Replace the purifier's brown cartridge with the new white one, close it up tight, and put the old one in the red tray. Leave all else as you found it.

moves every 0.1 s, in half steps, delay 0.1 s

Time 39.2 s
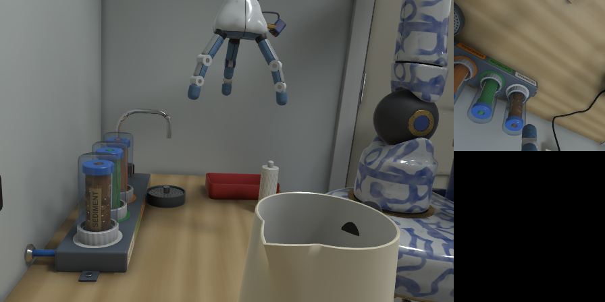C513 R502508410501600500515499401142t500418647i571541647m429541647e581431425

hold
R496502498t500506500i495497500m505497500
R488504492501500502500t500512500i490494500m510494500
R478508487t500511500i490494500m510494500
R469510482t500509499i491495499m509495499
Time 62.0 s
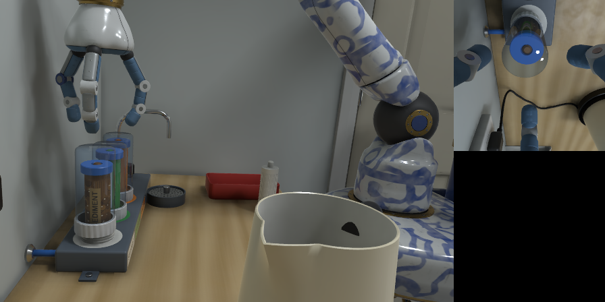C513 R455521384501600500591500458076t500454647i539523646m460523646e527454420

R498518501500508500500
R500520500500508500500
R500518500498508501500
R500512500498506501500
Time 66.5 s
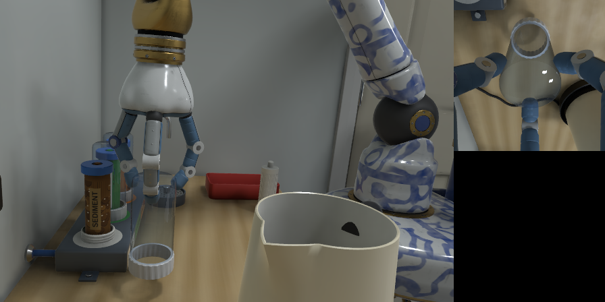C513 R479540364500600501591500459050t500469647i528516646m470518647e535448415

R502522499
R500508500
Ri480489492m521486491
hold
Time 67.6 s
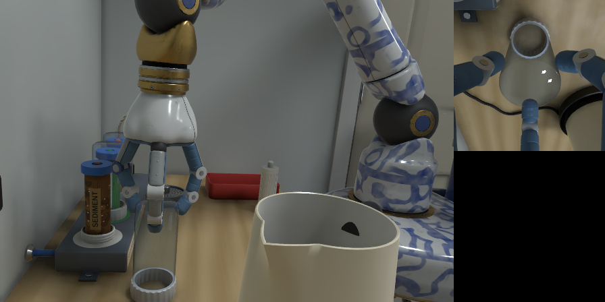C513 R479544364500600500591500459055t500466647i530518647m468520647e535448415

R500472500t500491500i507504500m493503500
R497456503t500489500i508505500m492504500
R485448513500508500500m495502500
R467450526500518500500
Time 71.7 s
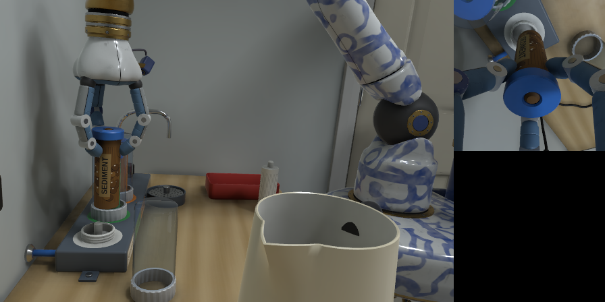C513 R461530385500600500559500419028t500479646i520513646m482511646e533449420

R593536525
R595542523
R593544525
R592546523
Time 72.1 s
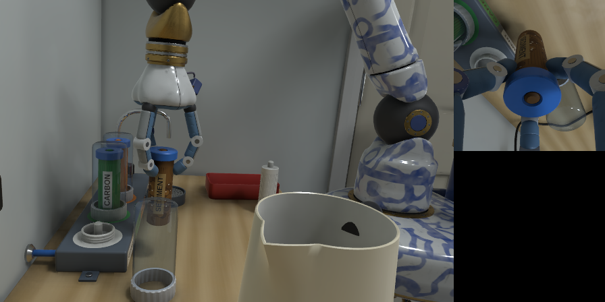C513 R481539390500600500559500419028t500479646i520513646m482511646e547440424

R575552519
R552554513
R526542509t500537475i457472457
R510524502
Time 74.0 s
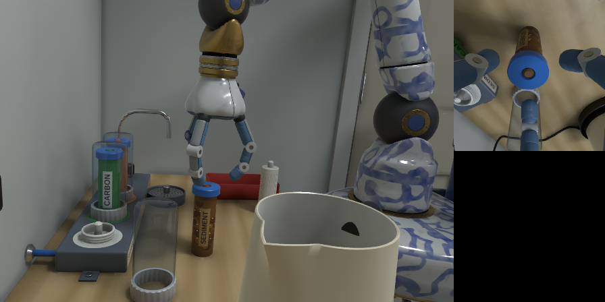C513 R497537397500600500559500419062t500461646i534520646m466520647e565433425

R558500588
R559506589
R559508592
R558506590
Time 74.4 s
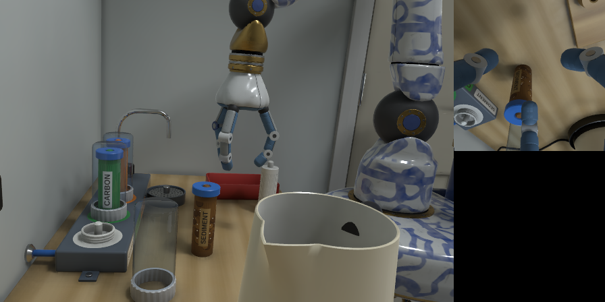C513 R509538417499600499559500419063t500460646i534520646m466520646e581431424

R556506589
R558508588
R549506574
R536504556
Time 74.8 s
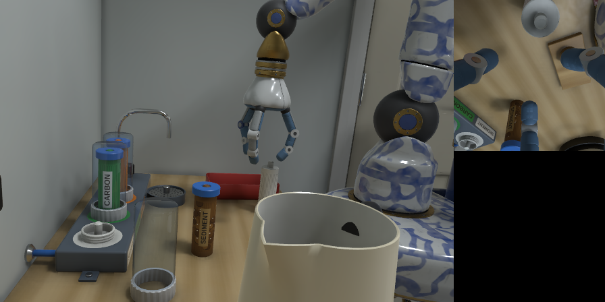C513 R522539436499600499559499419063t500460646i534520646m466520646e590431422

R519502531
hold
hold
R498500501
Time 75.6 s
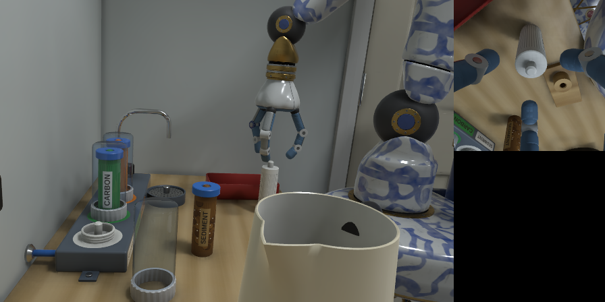C513 R526541441500600500559500419056t500464646i531518646m468518646e590431423

R502532496t500504500i496498500m504498500
R502534499t500504500i496498500m504498500
R500530500t500504500i497498500m504498500
R500522500t500504500i497498500m504498500
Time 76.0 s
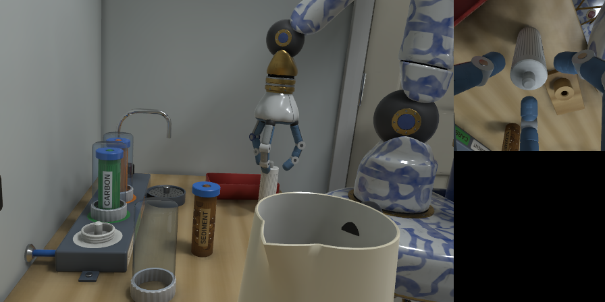C513 R526548441500600500559500419048t500468646i528516646m472516646e585431425

R500512500t500504500i497498500m504498500
R500506500t500504500i497498500m504498500
Rt500504500i497498500m504498500
Rt500504500i497498500m504498500
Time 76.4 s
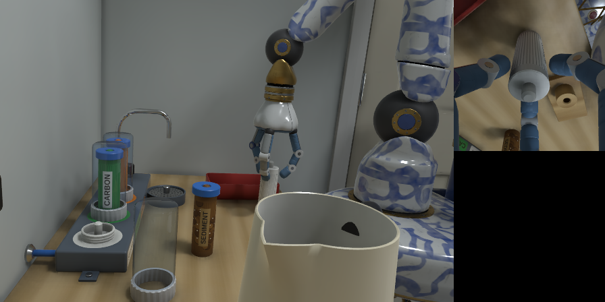C513 R526550441500600500559500419038t500473646i524514646m477513646e583431426

Rt500504500i497498500m504498500
Rt500504500i497498500m504497500
Rt500499500i496498500m499500500
Rt500504498i494497498m507496497
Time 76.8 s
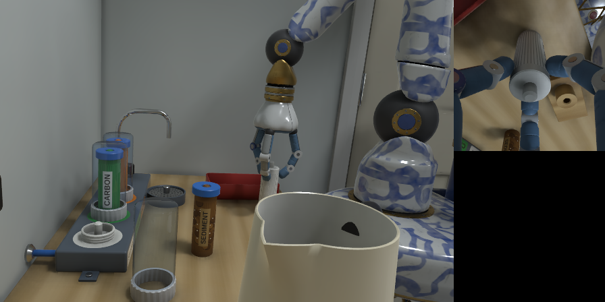C513 R526550441500600500559500419032t500476647i522512647m480512647e583431426

Rt500514494i484491492m518489490
R497496500t500518492i481489489m522487488
R493478495t500516493m521488489
R483460486
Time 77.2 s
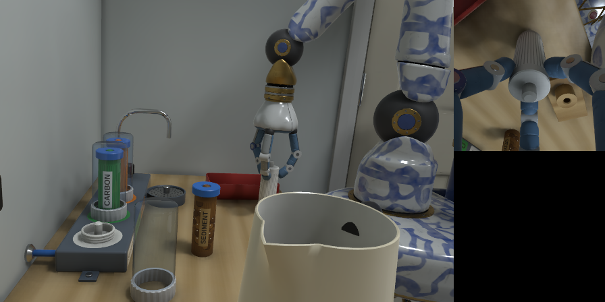C513 R526549441500600500559500419029t500477646i520511646m481511646e585431425

R458456465
R431462446t500517492i481488489m521488488
R421470437t500519491i478487487m524486486
R418476434t500521490i475486485m526485484
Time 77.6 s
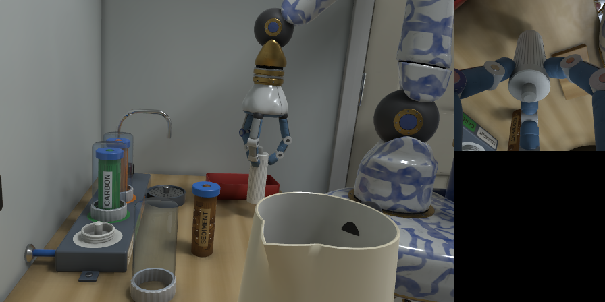C513 R514540432500600500559500419029t500477646i520511646m481511646e580431426

R418478434t500522489i474485484m527484482
R417476432
R418476434
R417476432
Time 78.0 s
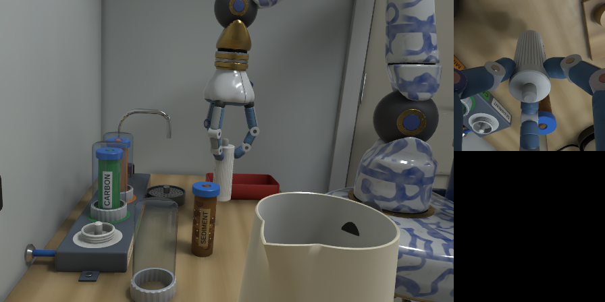C513 R496535417501600500559500419028t500478646i520511646m481511646e565433427

R417478432
R418478434e425528499
R418476434
R417478435
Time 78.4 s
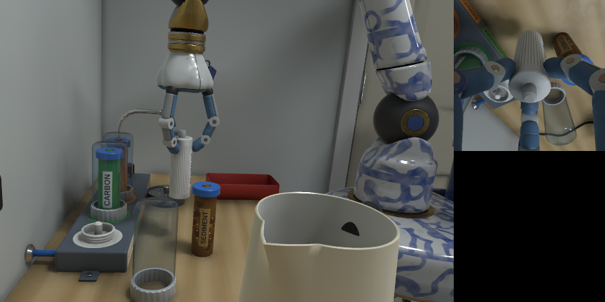C513 R477530402501600500559500419028t500478646i520511646m481511646e547440426

R417488432
R419500435
R433512447
R450522461
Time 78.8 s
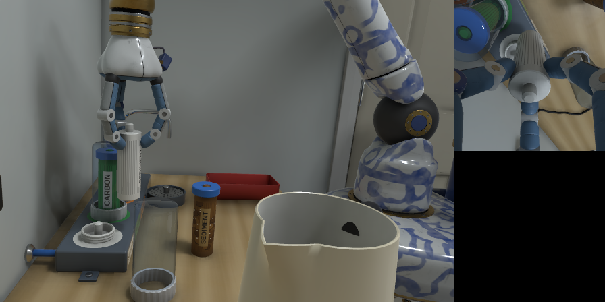C513 R459529388501600500559500419028t500478646i520511646m481511646e530451420

R473516478
hold
Rt500519491i477486486m524485485
Rt500515493i482489490m519488489
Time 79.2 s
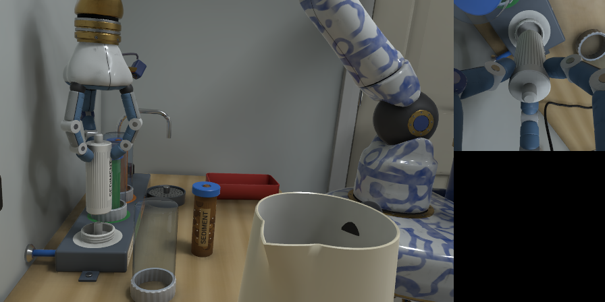C513 R454531384501600500559500419028t500478646i520511646m481511646e527454418

R500502500
R499510498
R497518500
R497520500
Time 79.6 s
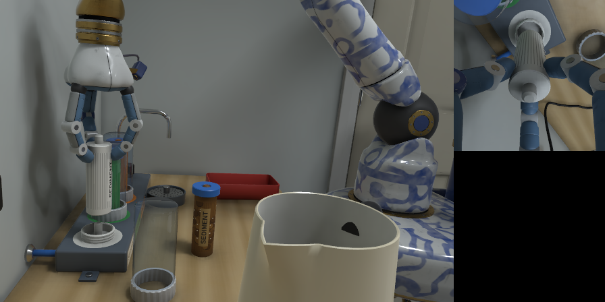C513 R454533384500600500559500419029t500478646i520511646m481511646e527455418

R500516500
R500516500
R500518500
R501522502
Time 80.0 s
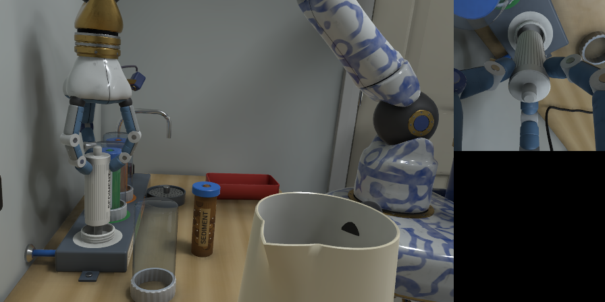C513 R454537384500600500559500419029t500478646i520511646m481511646e526456418

R501526502t500517492i481488489m521488488
R501532502t500519491i479486487m524486486
R501534502t500521490i476485485m526485484
R501530502t500522489i475484484m527484483
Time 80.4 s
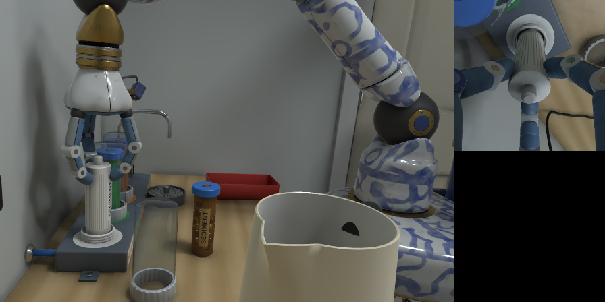C513 R454541384500600500559500419028t500478646i520511645m481511646e525457418

R500526500
Ri474485484m527484482
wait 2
R500514500
R500508500
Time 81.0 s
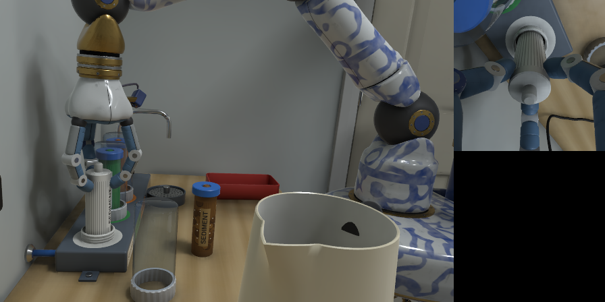C513 R454543384500600500559500419028t500478645i520511645m481511645e525457418

R501502502
R501496502
hold
R500496500t500519491i477486486m525485485
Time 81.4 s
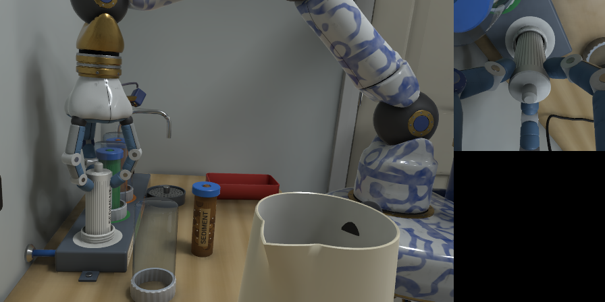C513 R454543384500600500559500419028t500478645i520511645m481511646e525457418

Rt500517493i479488489m522487488
Rt500518491i477487487m524486486
Rt500515493i481489490m519488489
R500498500t500505498i493496497m507496497
R500500500t500499500i501500500m500501500
Rt500499500i501501500m499501500
R501498502t500499500i501501500m499501500
R501496502t500498500i501501500m498501500
R500488500t500494500i504502500m494503500
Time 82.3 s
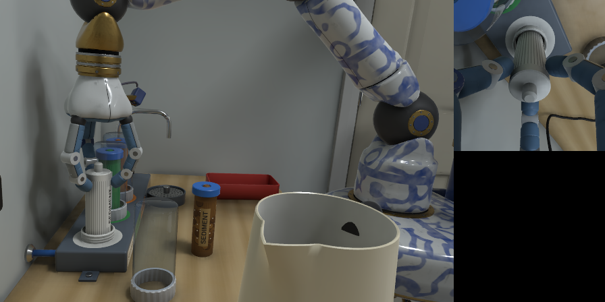C513 R454542384500600500559500419034t500475646i522513646m479513646e525457418

R500466500t500488500i510506500m489506500
R503446500t500486500i513507500m487507500
R507434502
R517440504t500494500
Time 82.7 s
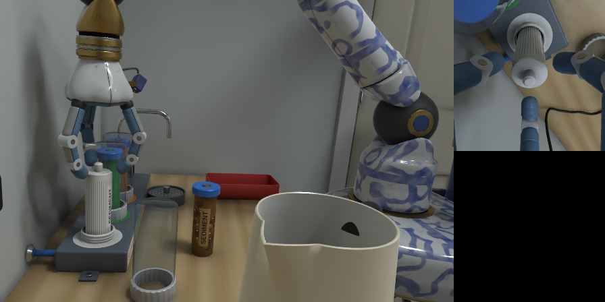C513 R455533384500600500559500419059t500462646i532519646m468519646e528454418

R547466512
R578498519
R595520523m499500500
R599532525
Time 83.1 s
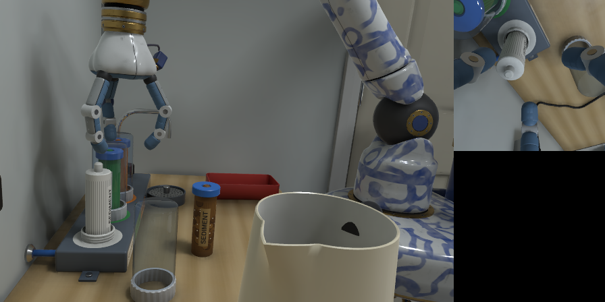C513 R467528387500600500559500419067t500458646i536520646m464521646e541443422

R598538524
R593540522
R580536518
R560528514
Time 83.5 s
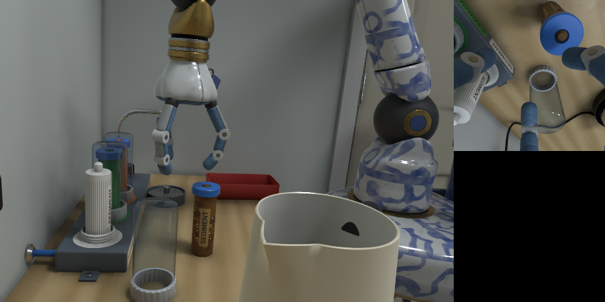C513 R488537392499600500559500419067t500458646i536520646m464521646e556436424

R532516509
R510504505
hold
hold
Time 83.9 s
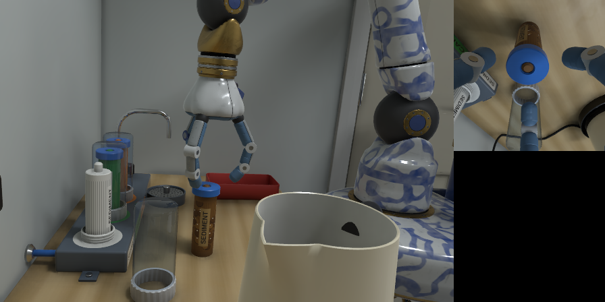C513 R494540393500600500559500419067t500458646i536520646m464521646e558435424

R499506498t500502500i498499500m502499500
R497514500t500504500i496498500m504498500
R498520501t500504500
R498522501t500504500i496498500m504498500
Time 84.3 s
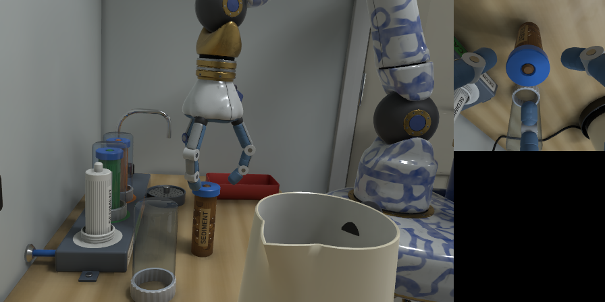C513 R494542393500600500559500419062t500461646i534519646m466519646e556436424

R500518500t500504500i496498500m504498500
R500514500t500504500m504498500
R500508500t500504500i497498500m504498500
Rt500504500i497498500m504498500
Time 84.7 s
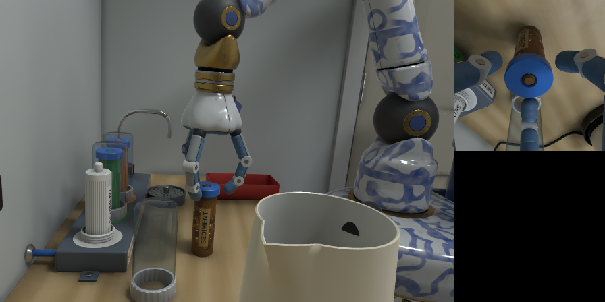C513 R494545393500600500559500419052t500466646i530517646m471517646e554437424

Rt500504500i497498500m504498500
Rt500504500i497498500m504498500
Rt500504500i497498500m504498500
Rt500504500i497498500m504497500
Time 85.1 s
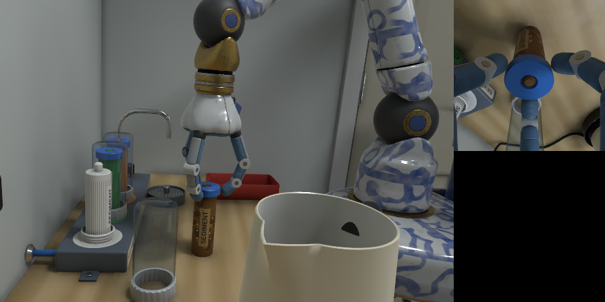C513 R494546393500600500559500419043t500470646i526515646m475515647e554437424

Rt500501500i499499500m502498499
Rt500505498i493496498m507495497
R500498500t500509497i488493496m512493495
R500488500t500510496i487493494m513492494
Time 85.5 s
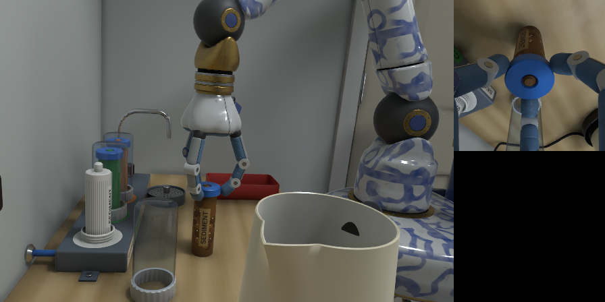C513 R494545393500600500559500419040t500472646i525514646m476514646e555437424

R500474500
R490460498i488493495m513493495
R473450494
R447454488
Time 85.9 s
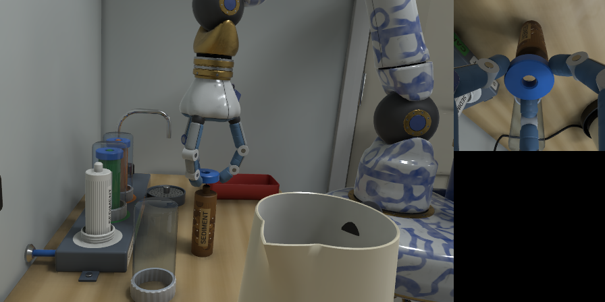C513 R491537392500600500559500419039t500472646i524514646m476513646e557436424

R423464482
R411474477
R408478477
R409482478
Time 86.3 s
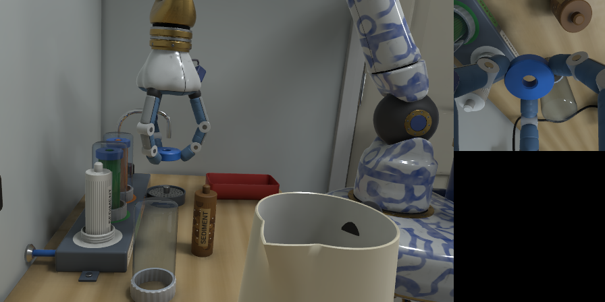C513 R473530388501600500559500419039t500472646i524514646m476513646e542442422

R408486477
R421492479
R441494485
R468496491
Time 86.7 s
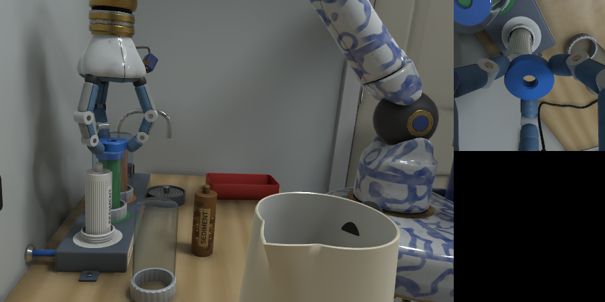C513 R456528384501600500559500419039t500472646i524514646m476513646e529453418

R487498498
hold
hold
R500512500
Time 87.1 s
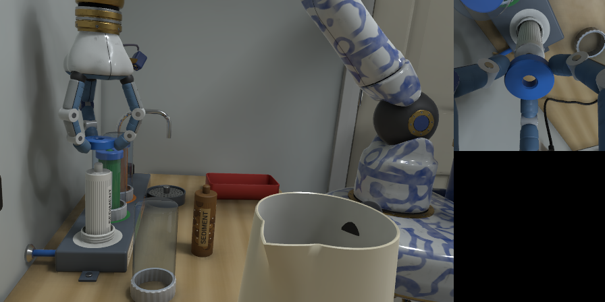C513 R454528384501600500559500419039t500472646i524514646m476513646e528454418

R500524500
R500526500
R500524500
R500520500
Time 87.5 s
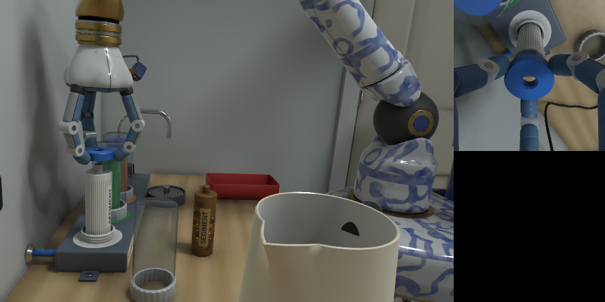C513 R454534384500600500559500419039t500472646i524514646m476513646e527455418

R500518500
R500516500
R500514500
R500508500
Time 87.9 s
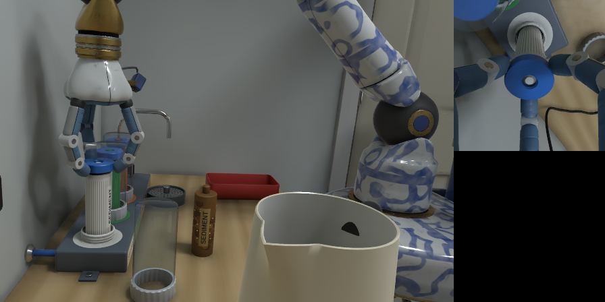C513 R454537384500600500559500419039t500472646i524514646m476513646e526456418

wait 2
Rt500505499i494496498m507497498
R500500500t500500501i499500500m501500500
R500498500t500499500i501500500m499500500
R500498500t500499500i501501500m499501500
R500494500t500498499i502501500m498501500
R500488500t500497500i502501500m498501500
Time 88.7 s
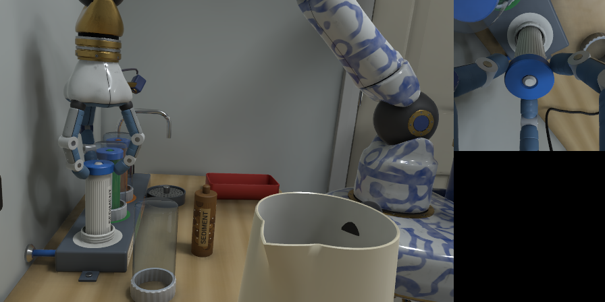C513 R454537384500600500559500419044t500470646i526515646m475515646e526456418

R500470500t500491500i507504500m492505500
R504452499500498500500t500486500i512507500m487507500
R516452488500486500500t500487500i512507500m488507500
R530468477500470500500m492505500
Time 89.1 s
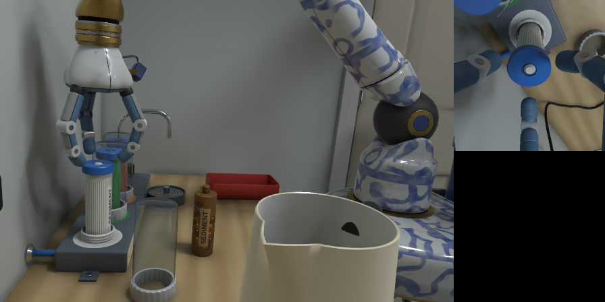C513 R455530383500600500561500421065t500458646i535520646m465520647e528453418

R554492461500452500500
R573512447500438500500
R578528443502432499500
R572538445502430499500
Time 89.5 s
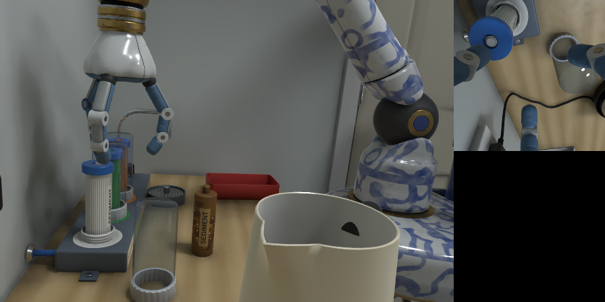C513 R468529373500600500587500451077t500453646i540523646m460523647e535448417

R560538456500430500500
R546532468500436500500
R524518482499460498500
hold
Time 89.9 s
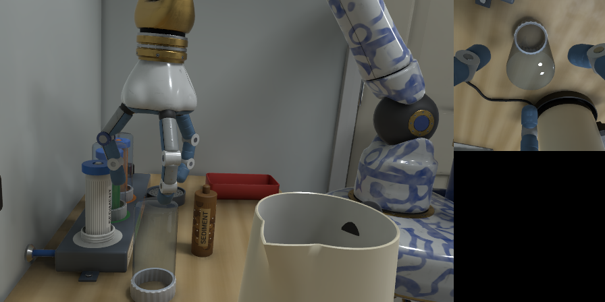C513 R480537364500600500600500498077t500453646i540523646m460523647e536447417

hold
hold
R500508500t500503500i498499500m502499500
R499518498t500505500i496498500m504497500
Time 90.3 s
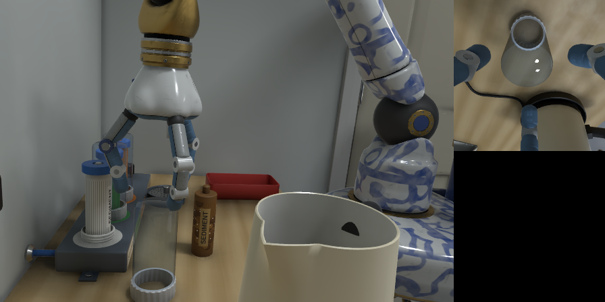C513 R480537364500600500600500500077t500453646i540523646m460523647e536447417

R497524497
R499526498t500505500i496498500m504497500
R500522500t500505500i496498500m504498500
R500516500i496498500m505498500
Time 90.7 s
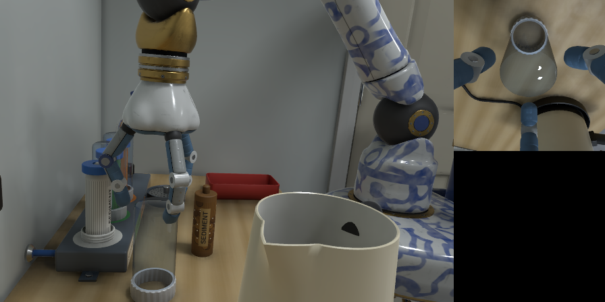C513 R479543364500600500600500500066t500459646i536521646m464520647e534449416

R500510500t500504500i496498500m505498500
Rt500504500i496498500m505497500
Rt500504500i496498500m504497500
Rt500504500i496498500m504497500
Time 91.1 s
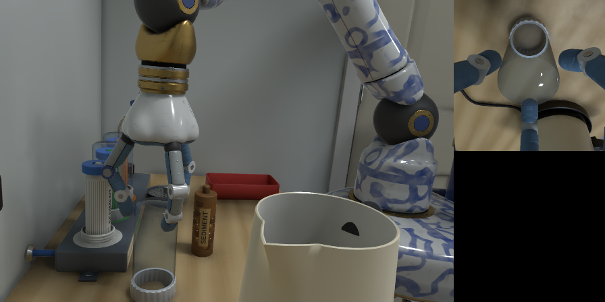C513 R479544364500600500600500500056t500464646i532518646m469518647e533449416

Rt500499500i497498500m500500499
Rt500501500i500499500m502499499
Rt500507498i493496498m509495497
Rt500513497i487493496m516490495
R500496500t500515495i482490493m519488493
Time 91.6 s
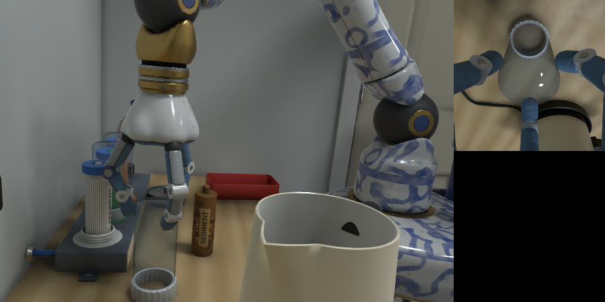C513 R479544364500600500600500500052t500466646i530517646m471517646e533449416

R498474501
R494448505i483491494
R485424513
R473410521
